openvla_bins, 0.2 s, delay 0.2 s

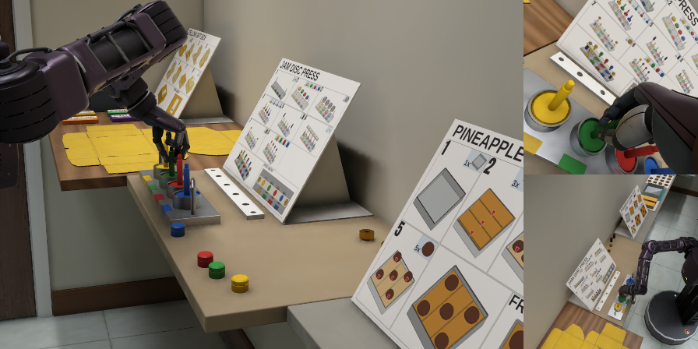R -192 -36 1528, 3 96 27, 97 -9 22, 3, tips 13 30 104, 19 44 105, 4 48 104, -9 36 47, -18 35 43. Base. Camera 463, 1 -96 -27

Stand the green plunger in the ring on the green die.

128 128 128 128 128 128 12 129 115 132 128 131 129 128 137 132 128 128 128 128 128 128 128 128 128
